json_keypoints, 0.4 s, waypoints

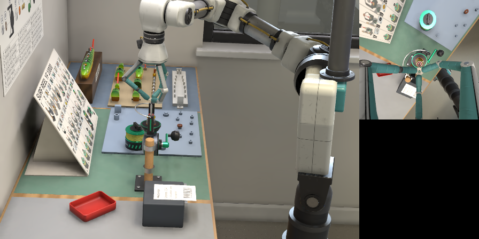R 507 -28 226, 0 0 -100, -96 -29 0, 13, tips 0 -12 166, 12 6 167, -11 6 167. Camera 12 1514 951, 23 -88 -43, -96 -28 5
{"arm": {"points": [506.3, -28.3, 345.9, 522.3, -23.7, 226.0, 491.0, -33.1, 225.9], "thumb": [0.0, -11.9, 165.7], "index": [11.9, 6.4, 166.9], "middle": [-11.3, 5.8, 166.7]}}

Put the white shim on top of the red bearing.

{"arm": {"points": [506.9, -29.0, 337.3, 516.8, -26.2, 217.3, 497.7, -32.0, 217.3], "thumb": [0.0, -10.6, 165.2], "index": [8.8, 4.6, 165.4], "middle": [-7.3, 4.2, 164.4]}}
